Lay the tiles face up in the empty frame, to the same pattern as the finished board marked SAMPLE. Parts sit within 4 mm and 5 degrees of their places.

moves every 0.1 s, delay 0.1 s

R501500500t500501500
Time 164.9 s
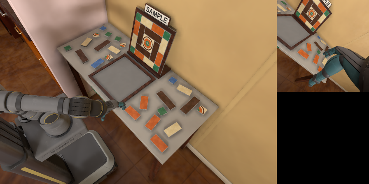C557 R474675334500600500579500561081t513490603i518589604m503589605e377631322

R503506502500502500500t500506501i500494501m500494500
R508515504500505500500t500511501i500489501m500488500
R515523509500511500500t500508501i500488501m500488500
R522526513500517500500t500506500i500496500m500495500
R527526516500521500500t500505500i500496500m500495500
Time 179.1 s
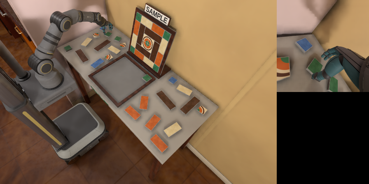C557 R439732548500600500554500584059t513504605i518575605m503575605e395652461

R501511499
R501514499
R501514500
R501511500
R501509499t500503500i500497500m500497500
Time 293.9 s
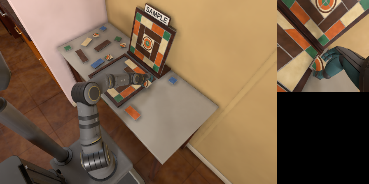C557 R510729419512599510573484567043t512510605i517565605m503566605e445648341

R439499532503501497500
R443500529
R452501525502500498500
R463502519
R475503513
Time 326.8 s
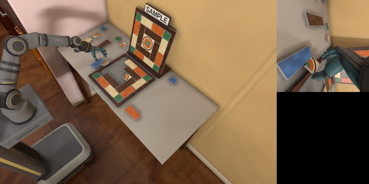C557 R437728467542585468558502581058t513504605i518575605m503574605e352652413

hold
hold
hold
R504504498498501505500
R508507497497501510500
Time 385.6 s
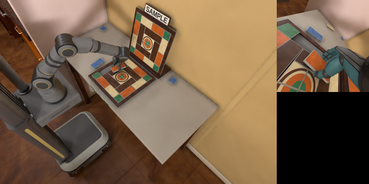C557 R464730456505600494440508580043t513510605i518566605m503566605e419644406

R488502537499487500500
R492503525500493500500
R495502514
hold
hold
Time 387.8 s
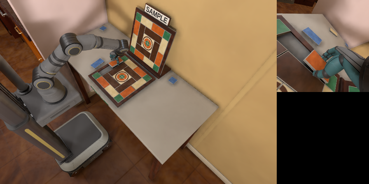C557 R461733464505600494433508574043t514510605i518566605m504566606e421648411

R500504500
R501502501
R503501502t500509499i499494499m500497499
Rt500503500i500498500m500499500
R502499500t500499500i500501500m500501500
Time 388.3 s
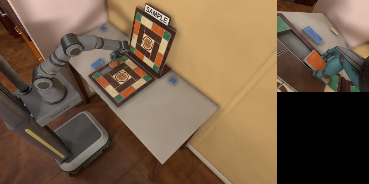C557 R462735465505600494433508574044t514510605i517566605m504566605e422649412

R502499498t500499500i500501500m500502500
R503499497t500498500i500502500m500502500
R504499496t500497500i500504500m500504500
R504500496i500504500m500504500
Ri500504500m500504500
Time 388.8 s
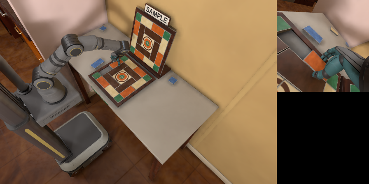C557 R463734464506600494433508574051t514507605i518571605m504571606e422649411

hold
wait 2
R499499500
R498497502t500497500i500503500m500503500
R494489506t499497500
R489482511500499500500t499498500i500502500m500502500
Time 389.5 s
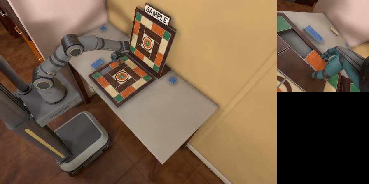C557 R463734464506600494433508574057t514505605i518574605m504574606e422649411

R477480522500496501500
R466483533501493502500m500499500
R456488542501491502500
R451492547501490502500
R448495549501490502500
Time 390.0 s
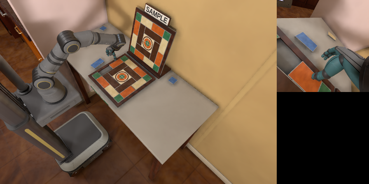C557 R449727477504600495426507567059t513504605i518575605m504575606e417645415

R447497550501490502500e487501524
R447499550501490502500
R447500550502489502500
R447501549502489502500
R447502549502489502500
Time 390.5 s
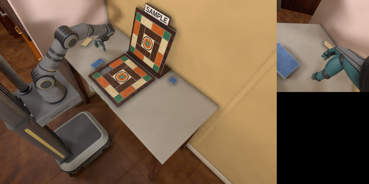C557 R427727498502600497417504555059t513504605i518575605m504575606e412648426

R448503549502490502500
R448505549502490502500
R452507546502491502500
R457509541501492501500
R466511532501494501500
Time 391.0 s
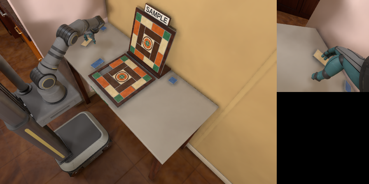C557 R408729516500600499410501544059t513504605i518575605m504575606e408656439

R475512523501496500500
R486509512
hold
R499501501
hold
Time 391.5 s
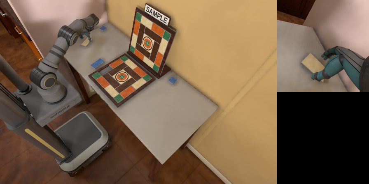C557 R399732523500600499408500540059t513504605i518575605m504575606e406661444

hold
hold
R501505499501500501500
R501510500
R501514500
R501513500
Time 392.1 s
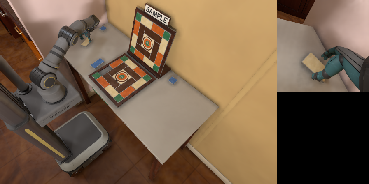C557 R399735523499600500408499540059t513504605i518575605m504575606e406663444

R500511499
R500509499t500502500i500497500m500497500
R500506499t500507500i500491500m500492500
Rt500511500i500487500m500488500
Rt500511500i500489500m500489500
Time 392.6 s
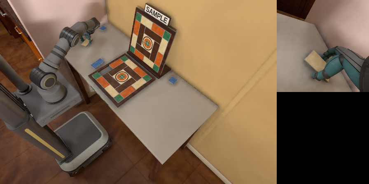C557 R399739523499600500408499540047t513509605i518568605m504568606e407664445

Rt500509500i500501500m500494500
R501500499t500502500i500499500m500500499
Rt500507499i500496499m500499498
Rt501510498i500492499m500496498
hold
R501494499t501511499i500492500m500495500
R502483497i500492499
R508477486500502500500t500511499
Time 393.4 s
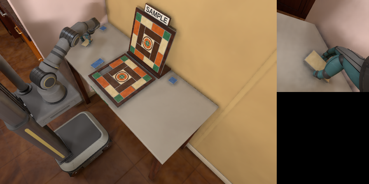C557 R400738523499600500408499540043t513510604i518566606m504566606e407663444

R518479469500505501500m500495499
R528484452499507501500
R534489442499509501500e509462459
R536491437498510501500e506465458
R537493436498511501500e503469458
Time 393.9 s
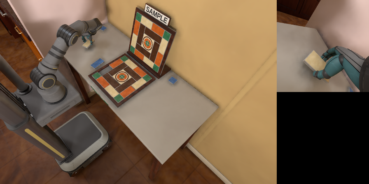C557 R409731508499600500412499548043t513510604i518565605m504566606e410649430

R538495435498511502500e502474460
R538496435498511502500
R538496435498511501500
R538496435498511501500
R538497435498511501500
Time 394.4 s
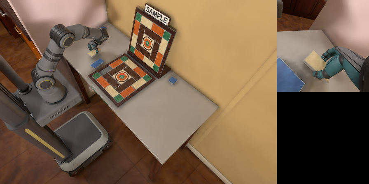C557 R424730482497600498421499561043t513510604i518565605m504566606e410640414

R538498436498511501500
R536499439498510501500
R533500443498509501500
R529501451498507501500
R522502461499505501500
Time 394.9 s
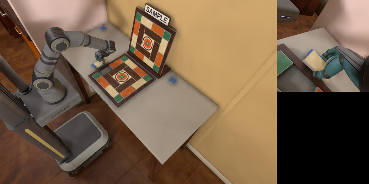C557 R440729455495600497431499573043t513510604i518565605m504566606e410637404

R515503474
R508502486
R504501494
R502500498499500500500
hold
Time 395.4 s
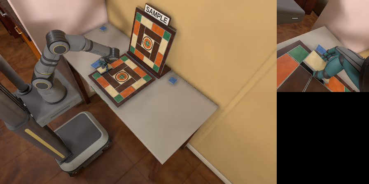C557 R444730448494600496433499574043t513510604i518565605m504566606e412637402

R500499500
hold
R500503500t502512499i499493499
R499506500500501499500
R499508500
R500507500
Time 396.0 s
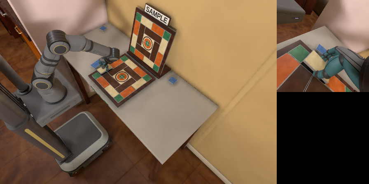C557 R444732448495600496433500575043t514510605i518565605m504566605e412638403

R502505502
R504503503
R503502503500500497500
R500502501499500494500
R498501500499500492500t499512499m500496499
